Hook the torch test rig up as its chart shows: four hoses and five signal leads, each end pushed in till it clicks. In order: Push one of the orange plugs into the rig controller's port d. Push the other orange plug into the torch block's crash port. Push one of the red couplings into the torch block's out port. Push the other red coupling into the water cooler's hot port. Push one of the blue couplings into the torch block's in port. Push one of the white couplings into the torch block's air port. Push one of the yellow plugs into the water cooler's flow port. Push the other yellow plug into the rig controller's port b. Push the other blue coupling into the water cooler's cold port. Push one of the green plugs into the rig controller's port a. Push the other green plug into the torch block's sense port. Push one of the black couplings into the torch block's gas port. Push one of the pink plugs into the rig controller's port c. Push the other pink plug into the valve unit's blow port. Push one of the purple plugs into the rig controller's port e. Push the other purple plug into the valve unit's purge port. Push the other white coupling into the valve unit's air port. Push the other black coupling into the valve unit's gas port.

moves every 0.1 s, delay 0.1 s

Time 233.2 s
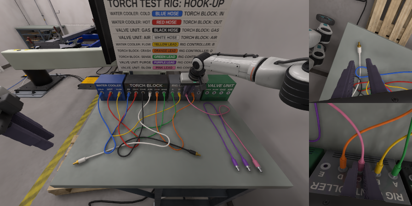C541 R548605391501591542400501501013e577529295 L417580294517598510447500585027e360537233 E501541

hold
hold
R500502498499500500514
hold
hold
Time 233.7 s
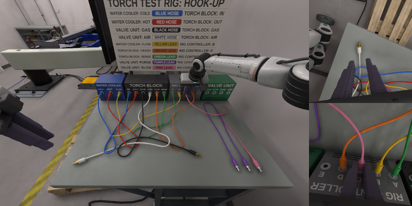C541 R548605391501590543400500501013e578529295 L417580294517598510447500585027e360537232 E501541

hold
R500498498
R499485493
R501472485500497500500
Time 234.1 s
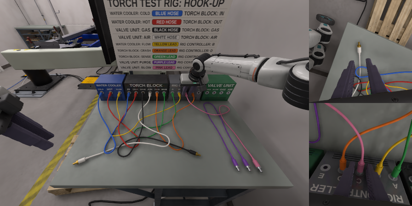C541 R548605390501591542400501501027e578528295 L417580294516598510447500585027e360537232 E501541

R508473473500484500500e539477481
R517483462499469500500
R523493457499459500500
R524499457499454501500
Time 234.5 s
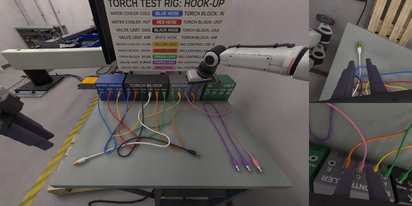C541 R552595377488591540405501470027e601522283 L417580294517598510447500585027e360537232 E501541

R524503457499452500500e542518470
R524503457499451500500e530515475
R524503456499451500500e520514483
R525503457499451500500e513513488
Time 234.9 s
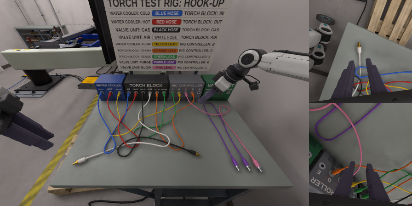C541 R563595358465591523447501415027e615528272 L417580294517598510447500585027e360537232 E501541

R525504457499452500500e507510494
R524503456499452500500e503507498
R524503456499452500500e501504499
R524503456499452500500e500501500
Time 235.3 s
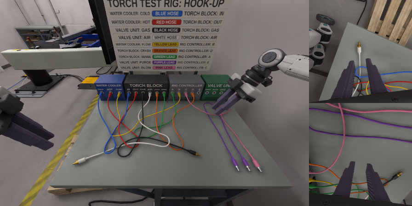C541 R573596339459591494516501401027e617532270 L417580294517598510447500585027e360537232 E501541

R526505454499451500500
R528507452499452500500
R529511449499454500500
R530515446499456499500e516502477
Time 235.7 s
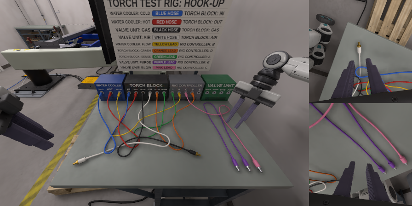C541 R583598322470591471571501430027e619533268 L417580294517598510447500585027e360537232 E501541

R531518445499461499500e518502473
R529518449499466500500
R524515459499473500500
R517511471499481500500
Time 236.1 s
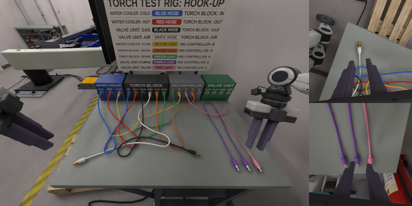C541 R597606297494591459599500487027e628535253 L417580294517598510447500585027e360537232 E501541

R509506485499490500500
hold
hold
R499500500500500500500
